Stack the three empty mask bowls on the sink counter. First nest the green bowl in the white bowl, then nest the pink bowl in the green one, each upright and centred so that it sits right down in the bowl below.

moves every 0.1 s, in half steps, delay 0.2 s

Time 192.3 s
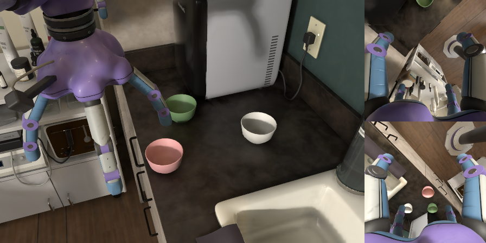C542 R465590344500600500466500594195t500390679i609500679m500609679r391500679 L437581476500600500534500406196t500610679i610500679m500390679r390500679

hold
Ri503500499r497500499
Ri513500494r487500494
Ri523500489r477500489
Ri530500482r470500482
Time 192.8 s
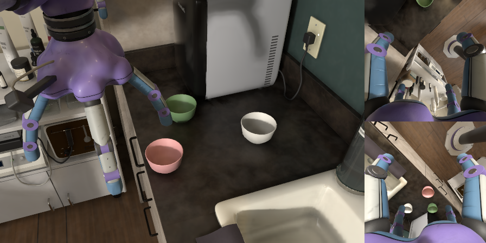C542 R465590344500600500466500594195t500390679i611500678m500609679r389500678 L437581476500600500534500406196t500610679i610500679m500390679r390500679

Ri521500487r479500487
Ri514500489r486500489
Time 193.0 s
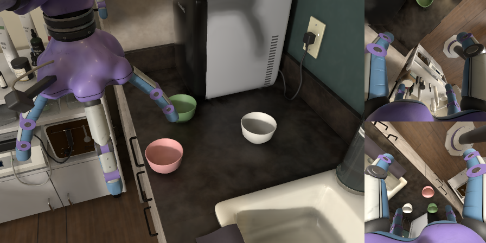C542 R465590344500600500466500594195t500390679i627500671m500609679r373500671 L437581476500600500534500406196t500610679i610500679m500390679r390500679

Ri506500495r494500495
hold
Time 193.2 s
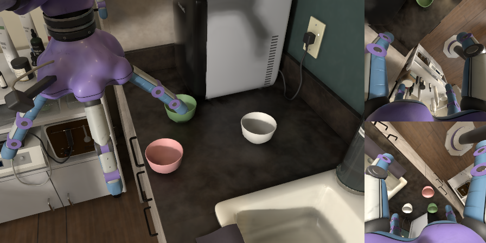C542 R465590344500600500466500594195t500390679i642500661m500609679r358500661 L437581476500600500534500406196t500610679i610500679m500390679r390500679

Rt500501500m500499500
R507502504503498499500t500512500m500488500
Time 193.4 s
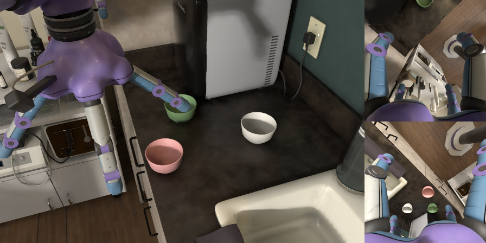C542 R465590344500600500466500594195t500390679i646500658m500609679r354500658 L437581476500600500534500406196t500610679i610500679m500390679r390500679

R517504512509496499500t500512500
R533508521515492499500t500510499m500490499
R549512531524486497500t500506500m500490500
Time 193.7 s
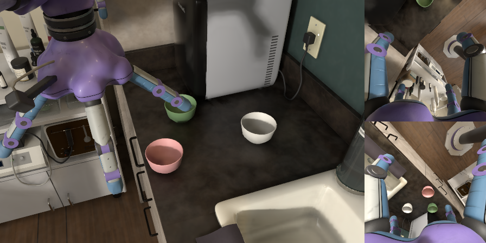C542 R465590345500600501465500594191t500395679i646500657m500605679r354500658 L437581476500600500534500406196t500610679i610500679m500390679r390500679

R558514536529482495500t500505500m500489500
R563516540533482494500t500505500m500488500
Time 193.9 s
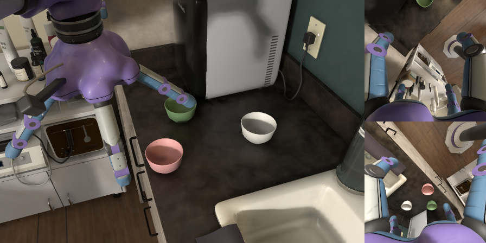C542 R468591347500600506463495593174t500403679i646500658m500597679r354500658 L437581476500600500534500406196t500610679i610500679m500390679r390500679

R563516540534482492500t500507500m500489500
R562514537534482492500t500508500m500489500
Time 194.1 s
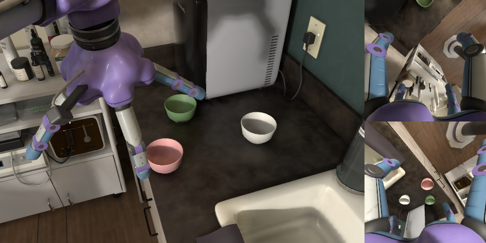C542 R474592351501599516457486589164t500407679i646500658m500590679r354500658 L437581476500600500534500406196t500610679i610500679m500390679r390500679

R560514535535482490500t500508500m500488500
R558516534535484488500t500508500m500489500
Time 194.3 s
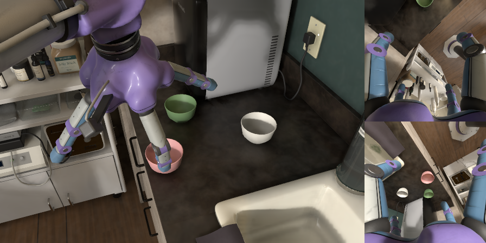C542 R481594355501596528451477584153t500411679i646500658m500583679r354500658 L437581476500600500534500406196t500610679i610500679m500390679r390500679

R556516535533484488500t500508500m500495500
R554516535534486486500t500508500m500497500
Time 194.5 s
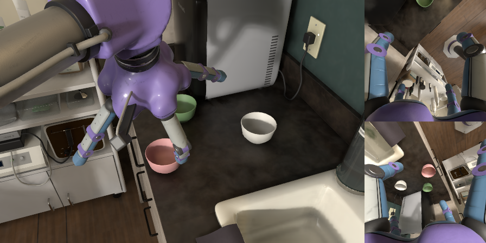C542 R487596359502592539444468577140t500416679i646500658m500576679r354500658 L437581476500600500534500406196t500610679i610500679m500390679r390500679

R551514531535488484500t500508500m500498500
R549516531535490482500t500497500
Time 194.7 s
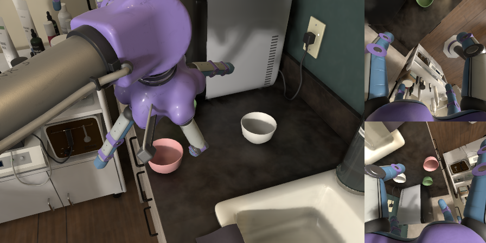C542 R493597363502586550438462569130t500421679i646500658m500571679r354500658 L437581475500600500534500406196t500610679i610500679m500390679r390500679

R547516530533492482500t500506499i498500502m500486498r502500502
R543514531533492482500t500504500i500500499m500499500r500500499
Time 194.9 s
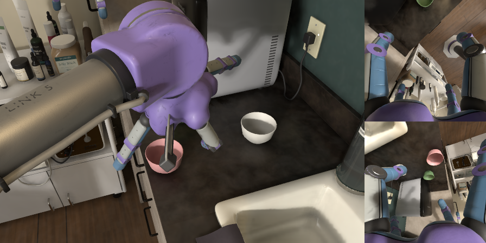C542 R498598367504580560433457561124t500427679i646500658m500570679r354500658 L437581476500600500534500406196t500610679i610500679m500390679r390500679

R543514529534494480500m500503500
R542516526535498478500t500501500
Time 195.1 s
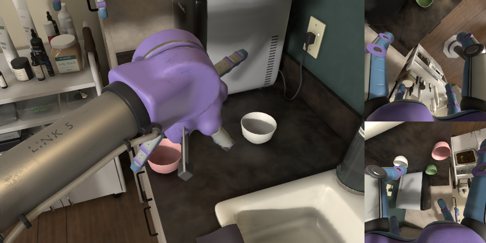C542 R502600370506571570428455553120t500426679i646500658m500566679r354500658 L437581476500600500534500406196t500610679i610500679m500390679r390500679

R537516527533502477500t500501500i505500496r495500496
R537516523531506476500i505500496r495500496
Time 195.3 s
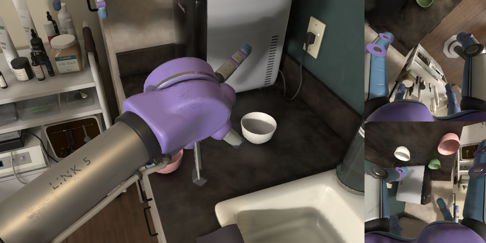C542 R507601373509562578424454545116t500430679i643500660m500566679r357500660 L437581476500600500534500406196t500610679i610500679m500390679r390500679

R537516523531508476500
R534514524531510476500i502500498r498500498
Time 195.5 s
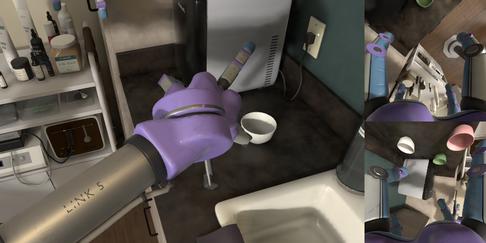C542 R511602376513551585420455540118t500431679i642500661m500568679r358500661 L437581476500600500534500406196t500610679i610500679m500390679r390500679

R530512525529514476500
R528514524529516476500
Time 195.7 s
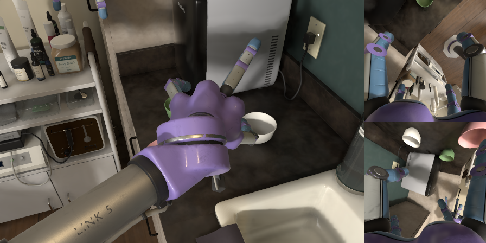C542 R515603378519541589417458537118t500431679i645500658m500568679r355500658 L437581476500600500534500406196t500610679i610500679m500390679r390500679

R526514523526520477500
R524512523526522479500
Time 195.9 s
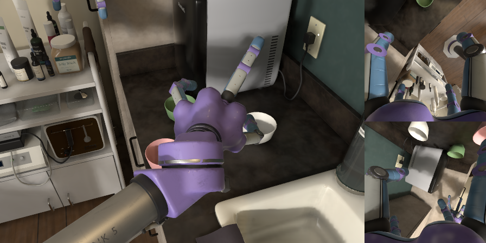C542 R518604381526529592415461536118t500431679i646500658m500568679r354500658 L437581476500600500534500406196t500610679i610500679m500390679r390500679

R522510524523524480500
R522510524523528482500
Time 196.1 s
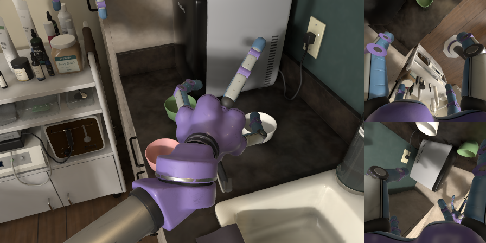C542 R521605383534517593414465538118t500431679i646500658m500568679r354500658 L437581476500600500534500406196t500610679i610500679m500390679r390500679

R523508526520532483500
R523506526517534487500
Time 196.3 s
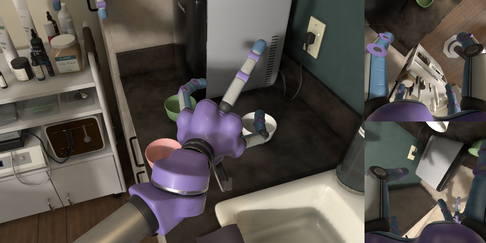C542 R524606386542507591415468542118t500431679i646500658m500569679r354500658 L437581476500600500534500406196t500610679i610500679m500390679r390500679

R520502528514532490500
R519502525511528493500
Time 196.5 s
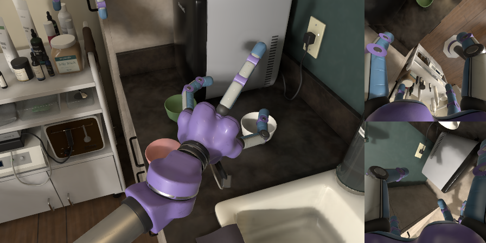C542 R527606388552498586418469549118t500431679i646500658m500569679r354500658 L437581476500600500534500406196t500610679i610500679m500390679r390500679

R520500523510526495500
R518498523507524498500
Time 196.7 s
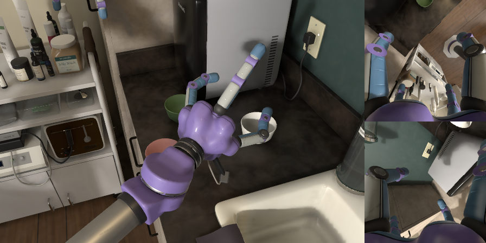C542 R529607390561491579423470556118t500431679i646500658m500569679r354500658 L437581476500600500534500406196t500610679i610500679m500390679r390500679

R518500523504522501500
R518500523499520502500
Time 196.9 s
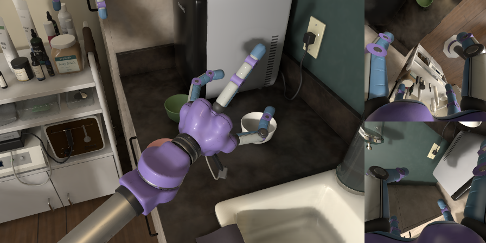C542 R531607392568488573428470562118t500431679i646500658m500569679r354500658 L437581476500600500534500406196t500610679i610500679m500390679r390500679

R518502523499518504500
R523502526498522506500
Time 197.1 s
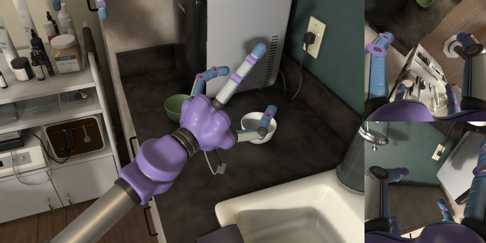C542 R533606394573486567433468567118t500431679i646500658m500569679r354500658 L437581476500600500534500406196t500610679i610500679m500390679r390500679

R536504539493528508500
R549506556487530515500
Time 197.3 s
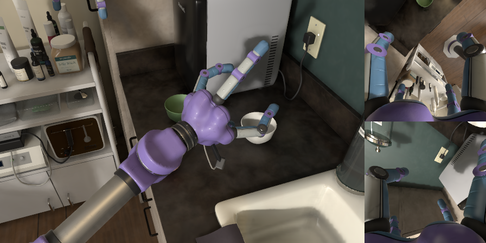C542 R535607397577488562438468572118t500431679i646500658m500569679r354500658 L437581476500600500534500406196t500610679i610500679m500390679r390500679

R558510567481526519500
R559514570476520522500
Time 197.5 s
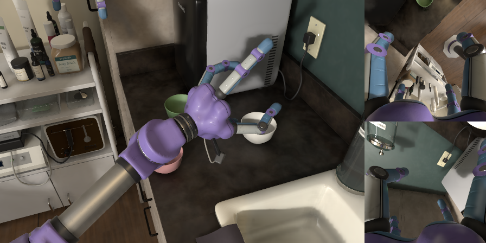C542 R539607400583491555446468578118t500431679i646500658m500569679r354500658 L437581475500600500534500406196t500610679i610500679m500390679r390500679

R560516568472512522500
R560514566469506524500
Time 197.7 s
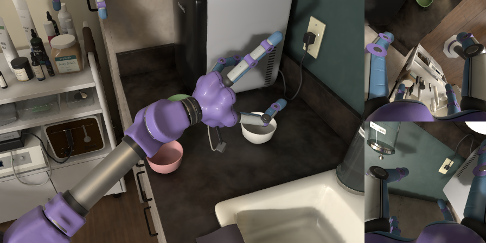C542 R545609407588500547455470584118t500431679i646500658m500569679r354500658 L437581476500600500534500406196t500610679i610500679m500390679r390500679

R559514564467500523500
R554512560467496523500
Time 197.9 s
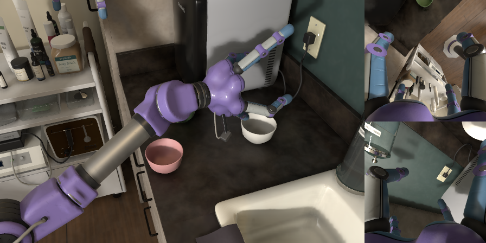C542 R552611414590511542461476589118t500431679i646500658m500569679r354500658 L437581476500600500534500406196t500610679i610500679m500390679r390500679

R548512554469492524500
R539510547472488522500
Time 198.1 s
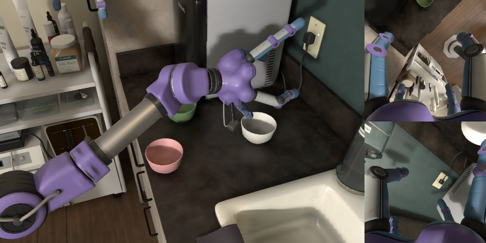C542 R558613421589523540463483591118t500431679i646500658m500569679r354500658 L437581476500600500534500406196t500610679i610500679m500390679r390500679

R531512540475486519500
R522514530480486515500
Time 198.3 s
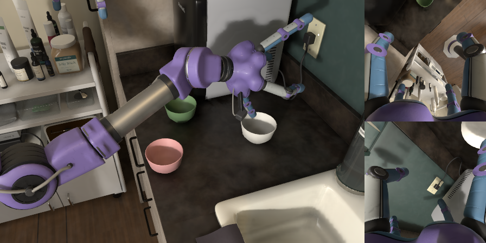C542 R563615427585534540461491592118t500431679i646500658m500569679r354500658 L437581476500600500534500406196t500610679i610500679m500390679r390500679

R513518519486490510500
R508518507
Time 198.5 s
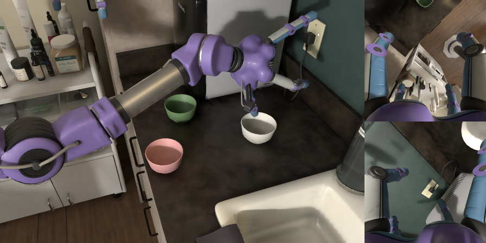C542 R566616432580544541456496590118t500431679i646500658m500569679r354500658 L437581476500600500534500406196t500610679i610500679m500390679r390500679

R504512501497498503500
hold
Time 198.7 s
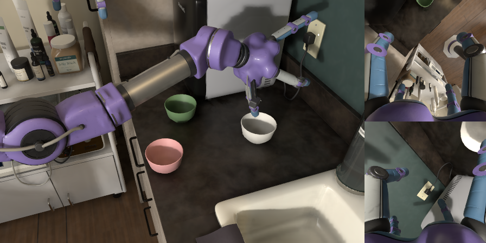C542 R567618434577549541453500588118t500431679i646500658m500569679r354500658 L437581476500600500534500406196t500610679i610500679m500390679r390500679

R501498498
hold
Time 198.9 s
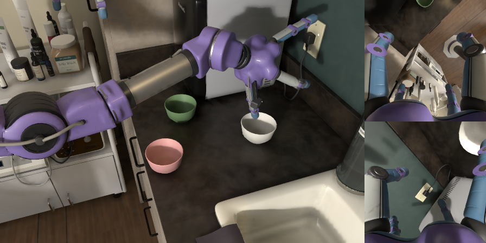C542 R567620435576550541452500588118t500431679i646500658m500569679r354500658 L437581476500600500534500406196t500610679i610500679m500390679r390500679

hold
R501512498
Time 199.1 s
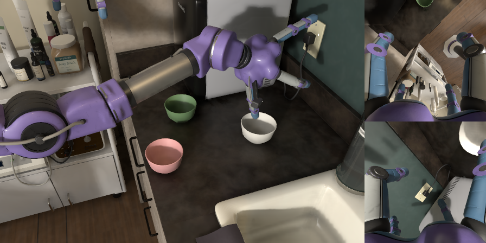C542 R567620435576550542452500588118t500431679i646500658m500569679r354500658 L437581476500600500534500406196t500610679i610500679m500390679r390500679

R500526500
R500542500
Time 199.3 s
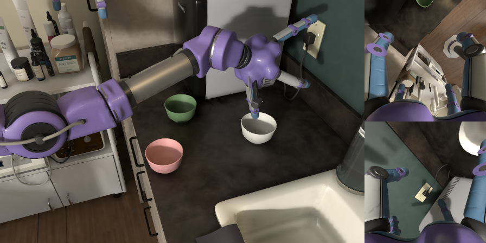C542 R567620435576550541452500588118t500431679i646500658m500569679r354500658 L437581476500600500534500406196t500610679i610500679m500390679r390500679

R500546500
R500550500
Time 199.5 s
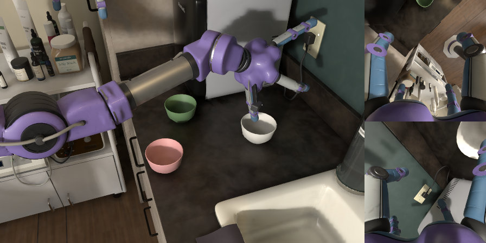C542 R567624435576550541452500588118t500431679i646500658m500569679r354500658 L437581476500600500534500406196t500610679i610500679m500390679r390500679

R500550500
R492544498
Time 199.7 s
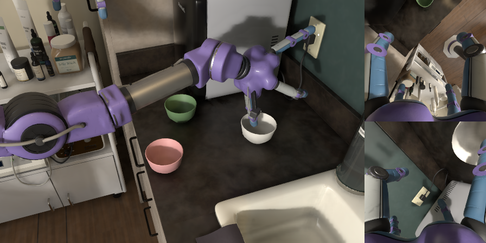C542 R567629434576550541452500588118t500431679i646500658m500569679r354500658 L437581476500600500534500406196t500610679i610500679m500390679r390500679

R484536492
R471524484
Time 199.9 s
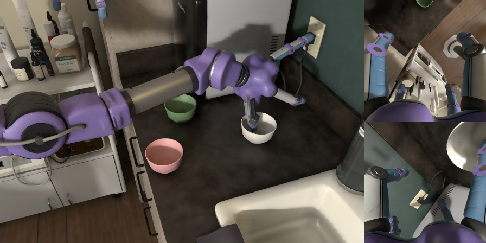C542 R567634434576550541452500588118t500431679i646500658m500569679r354500658 L437581476500600500534500406196t500610679i610500679m500390679r390500679

R463510479
R461502479
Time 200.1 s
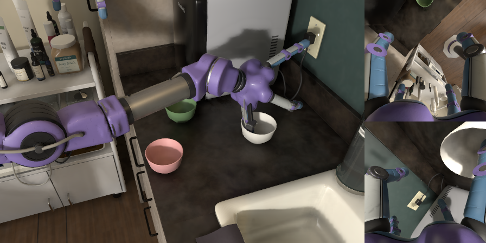C542 R565637433576550541452500588118t500431679i646500658m500569679r354500658 L437581476500600500534500406196t500610679i610500679m500390679r390500679

R468500483
R482500490
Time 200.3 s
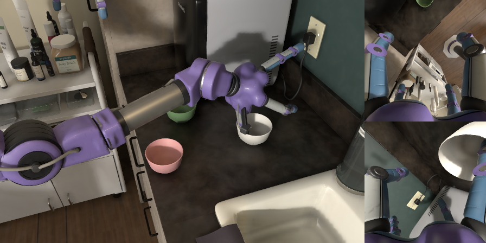C542 R561638431576550541452500588118t500431679i646500658m500569679r354500658 L437581476500600500534500406196t500610679i610500679m500390679r390500679

hold
hold
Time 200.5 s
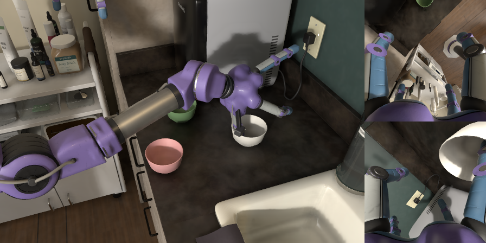C542 R558638430576550541452500588118t500431679i646500658m500569679r354500658 L437581476500600500534500406196t500610679i610500679m500390679r390500679

hold
hold
R502482501
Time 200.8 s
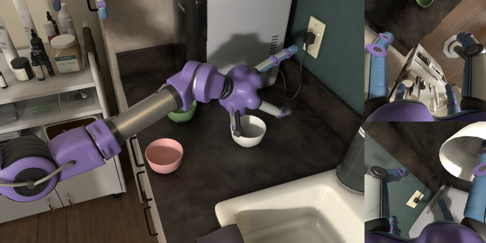C542 R558638429576550541452500588118t500431679i646500658m500569679r354500658 L437581476500600500534500406196t500610679i610500679m500390679r390500679

R506462502
R510432503
R506418502
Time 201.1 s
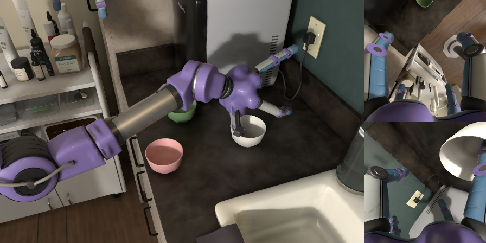C542 R558637429576550541452500588118t500431679i646500658m500569679r354500658 L437581476500600500534500406196t500610679i610500679m500390679r390500679

R480424491495492503500
R448448479489480507500
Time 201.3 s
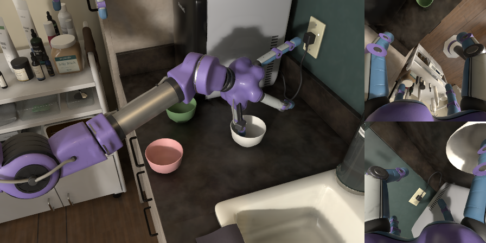C542 R559631430576550541452500588118t500431679i646500658m500569679r354500658 L437581476500600500534500406196t500610679i610500679m500390679r390500679

R435474474485472508500
R438492478484470510500
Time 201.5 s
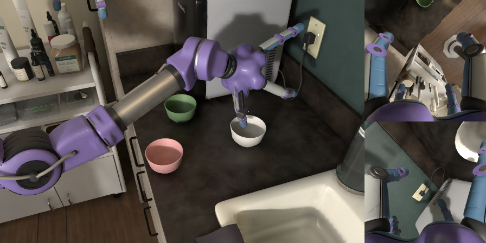C542 R557622429575551542450501587118t500431679i646500658m500569679r354500658 L437581476500600500534500406196t500610679i610500679m500390679r390500679

R442506483484468511500
R448508485482466511500
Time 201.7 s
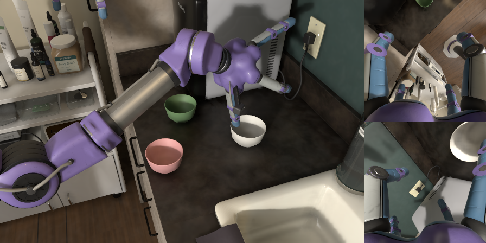C542 R550618426569555546442504582118t500431679i646500658m500569679r354500658 L437581475500600500534500406196t500610679i610500679m500390679r390500679

R452510484482466511500
R454510487482466511500
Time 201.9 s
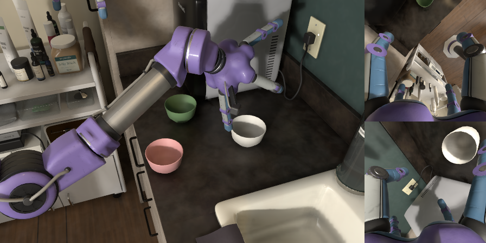C542 R544619425562560550434507575118t500431679i646500658m500569679r354500658 L437581476500600500534500406196t500610679i610500679m500390679r390500679

R455512489481466513500
R454512491481468513500
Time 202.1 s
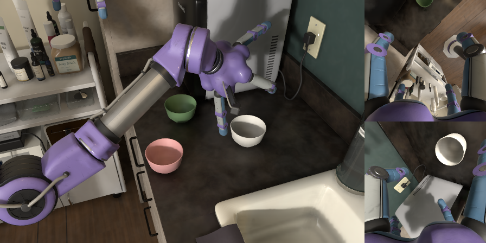C542 R538620423554566552425510566118t500431679i646500658m500569679r354500658 L437581476500600500534500406196t500610679i610500679m500390679r390500679

R456514492481468513500
R456514492482466511500
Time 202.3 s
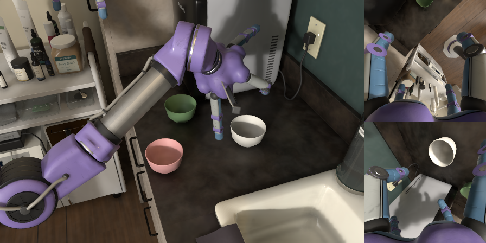C542 R533621422546571554418511556118t500431679i646500658m500569679r354500658 L437581476500600500534500406196t500610679i610500679m500390679r390500679

R455514496484466511500
R454516498481468513500
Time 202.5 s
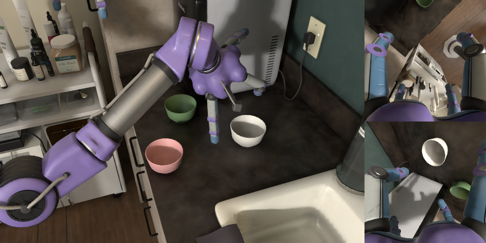C542 R528622421537576553412511545118t500431679i646500658m500569679r354500658 L437581476500600500534500406196t500610679i610500679m500390679r390500679

R455520502481468513500
R454522506481468513500
